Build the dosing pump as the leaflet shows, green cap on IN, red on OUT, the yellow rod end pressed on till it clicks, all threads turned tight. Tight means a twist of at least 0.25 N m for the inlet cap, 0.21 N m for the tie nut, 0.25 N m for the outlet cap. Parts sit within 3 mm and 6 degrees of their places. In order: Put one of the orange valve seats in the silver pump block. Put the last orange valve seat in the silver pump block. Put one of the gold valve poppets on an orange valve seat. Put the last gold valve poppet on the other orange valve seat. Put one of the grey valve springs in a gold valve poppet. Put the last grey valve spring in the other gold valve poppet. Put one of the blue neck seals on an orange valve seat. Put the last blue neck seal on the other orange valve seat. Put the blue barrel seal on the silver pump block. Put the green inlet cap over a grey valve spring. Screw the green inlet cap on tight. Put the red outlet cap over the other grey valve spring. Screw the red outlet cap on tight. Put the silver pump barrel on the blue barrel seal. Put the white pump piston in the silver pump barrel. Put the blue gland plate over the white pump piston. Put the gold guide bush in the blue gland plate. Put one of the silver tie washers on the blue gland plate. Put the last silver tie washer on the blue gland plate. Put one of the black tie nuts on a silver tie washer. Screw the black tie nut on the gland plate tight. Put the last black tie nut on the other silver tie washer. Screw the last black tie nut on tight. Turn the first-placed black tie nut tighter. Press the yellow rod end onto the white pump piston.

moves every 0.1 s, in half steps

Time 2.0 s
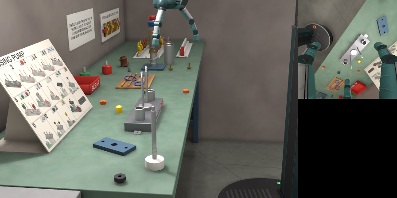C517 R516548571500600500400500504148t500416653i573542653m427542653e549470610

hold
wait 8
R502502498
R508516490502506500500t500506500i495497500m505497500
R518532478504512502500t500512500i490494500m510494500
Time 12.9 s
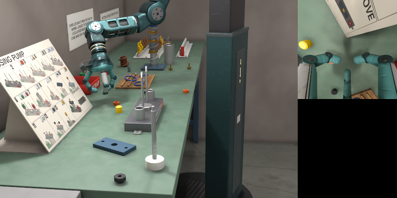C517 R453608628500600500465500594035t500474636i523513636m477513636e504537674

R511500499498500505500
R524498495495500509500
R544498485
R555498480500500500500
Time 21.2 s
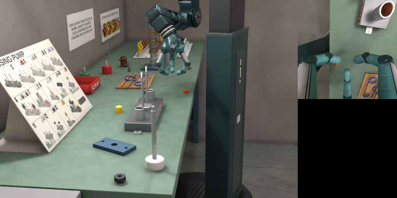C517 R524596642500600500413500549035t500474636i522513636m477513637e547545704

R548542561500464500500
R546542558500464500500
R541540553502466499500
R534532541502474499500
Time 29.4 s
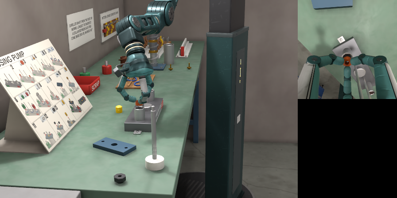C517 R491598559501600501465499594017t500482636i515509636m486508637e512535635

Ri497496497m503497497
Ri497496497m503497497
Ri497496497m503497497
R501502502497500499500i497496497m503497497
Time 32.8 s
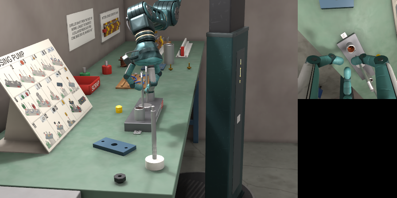C517 R497585559492599508468490594020t500481636i516509636m484509636e517534632

R492432537516526514500t500502499i497498499m503498499
R468446553513530509500t500500501i500500501m500500501
R447468568511532504500t500502500i498499499m503499499
R433484577509532500500t500500501i501501501m499501501
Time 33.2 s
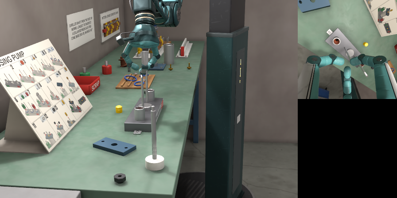C517 R491574570488597520489479597017t500483636i514508635m486508635e517536634

R428496582507530496500
R429506583505526496500
R432512584505524496500
R435516585504524494500
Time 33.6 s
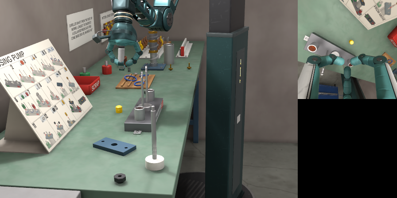C517 R476574588496597525509476597018t500483636i515509636m485509636e510541643

R438518588502524495500
R442520591502522495500
R447522592501522493500
R451522595499522494500
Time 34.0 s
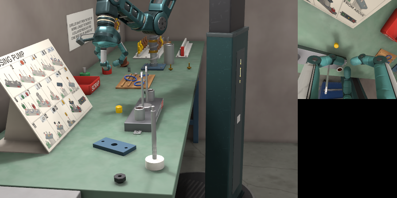C517 R463578608505597525524474593018t500483636i515509636m485509636e505546654

R456522597499522494500
R460522600499524494500
R465524602497524495500
R470524603498524496500
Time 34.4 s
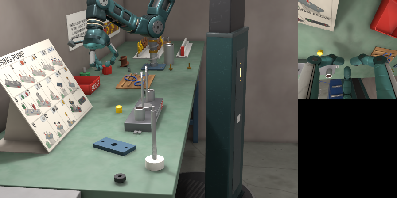C517 R455583629514597522539474588018t500483636i515509636m485509636e503550667

R479524604498526496500
R485524605497528495500
R490524607497528495500
R497522608496528497500
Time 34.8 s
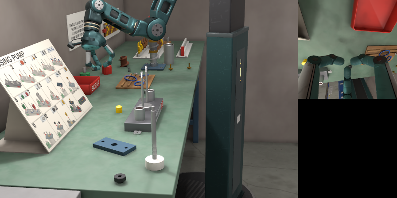C517 R451589652522596515556475579018t500483636i515509636m485509636e505554679

R503522607496530497500
R508520598496530497500
R507512561499518498500
R503504521502506499500
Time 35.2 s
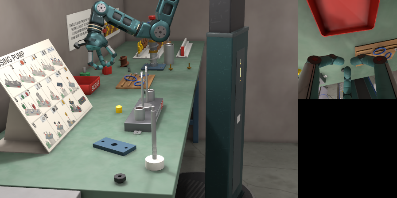C517 R453593671526596508570476568018t500483636i515509636m485509636e511557688

hold
hold
hold
hold
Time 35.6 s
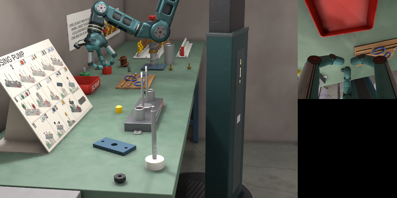C517 R453593671526596509570475567018t500483636i515509636m485509636e511557688

R511508546498514501500
R523516589497530499500
R536518605496538497500
R541516602497540499500
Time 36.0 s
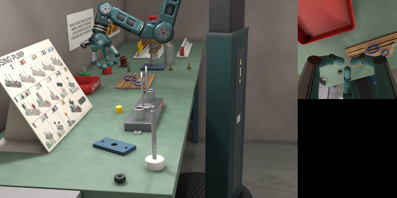C517 R457595686527596502581476554018t500483636i515509636m485509636e517559693

R546516595498542501500
R551516591500544500500
R556514584499544498500
R560512578500542500500
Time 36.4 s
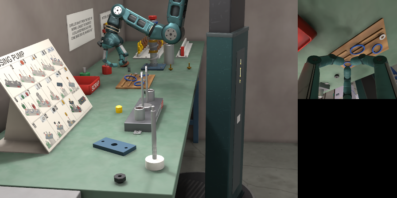C517 R468598706526596491594477525018t500483636i515509636m485509636e528561695

R561510570500542500500
R563510565502544499500
R564508558502544499500
R565508551503542501500
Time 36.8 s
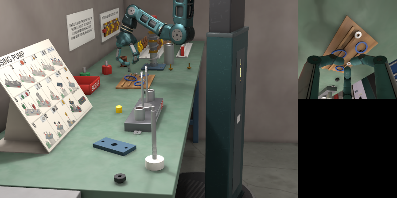C517 R481600720521596482597477494018t500483636i515509636m485509636e537562692

R564506544503542501500
R564504540502542499500
R565504537504542498500
R563504534504544500500
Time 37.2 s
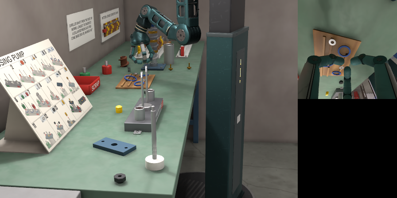C517 R495602729514596478590478463018t500483636i515509636m485509636e543562686

R561504530504544500500
R560502531506542499500
R559502529506542499500
R559502529508542498500
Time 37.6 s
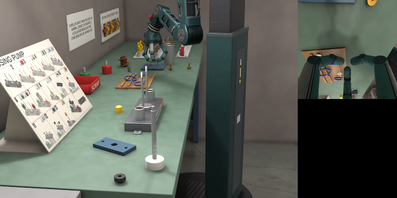C517 R508602735506597478573481435018t500483636i515509636m485509636e544561679

R558504532509542500500
R558504536511542499500
R557504548514540497500
R553504563516538497500
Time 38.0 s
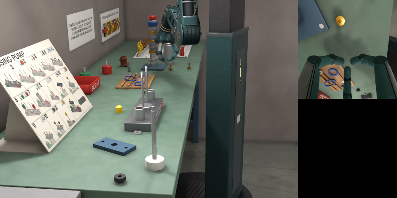C517 R521603744500599484549487414018t500483636i515509636m485509636e541560675

R540506578519530498500
R526506585521518497500
R511502573516508497500
R500500551513502498500
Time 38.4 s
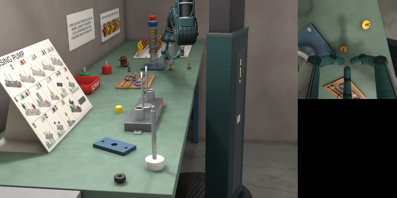C517 R527604761500600497535497406018t500483636i515509636m485509636e539561682

R496500524
R498500505
hold
hold
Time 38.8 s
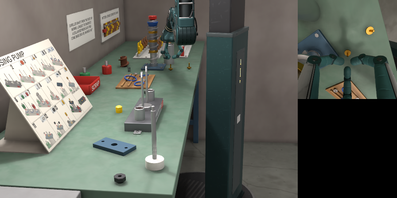C517 R527604764500600500535500406018t500483636i515509636m485509636e539562683

R500512500500496500500
R502524499500492500500
R502534499500490500500
R503538501502492499500
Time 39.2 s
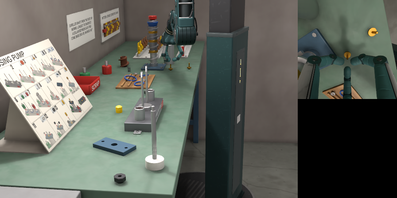C517 R527608764500600500539500408018t500483636i515509636m485509636e539562683

R500534500
R500524500500498500500
R500512500
R500504500
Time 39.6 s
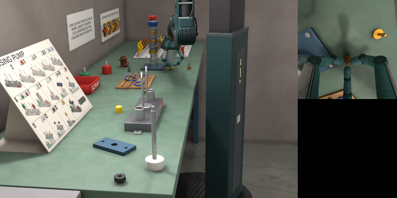C517 R527614764500600500541500409018t500483636i515509636m485509636e539561682

hold
hold
Rt500503500i498499500m502499500
Rt500505500i496498500m504498500
hold
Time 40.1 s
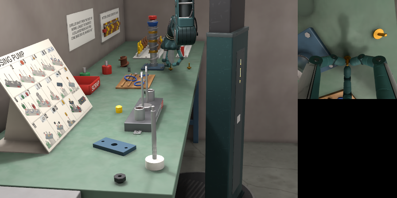C517 R527614764500600501541501409012t500486636i513507636m487507636e539561682

Rt500504500i496498500m504498500
Rt500504500i496498500m504498500
Rt500504500i496498500m504498500
Rt500504500i496498500m504498500
